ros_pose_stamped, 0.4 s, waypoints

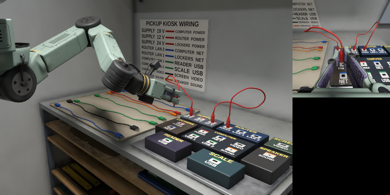R 661 -247 954, 91 -2 -41, -2 -100 0, 11. Base. Camera 6 -833 1207, 64 71 -28, 74 -67 -1
pose: {position: {x: 0.6606, y: -0.2466, z: 0.9540}, orientation: {x: 0.840, y: -0.009, z: 0.543, w: 0.008}}
gripper: {position: 0.0106}
base: {forward: 0.0000, left: 0.0000, turn_left: 0.000}

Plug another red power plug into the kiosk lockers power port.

pose: {position: {x: 0.6784, y: -0.2554, z: 0.9167}, orientation: {x: 0.787, y: 0.002, z: 0.617, w: -0.001}}
gripper: {position: 0.0012}
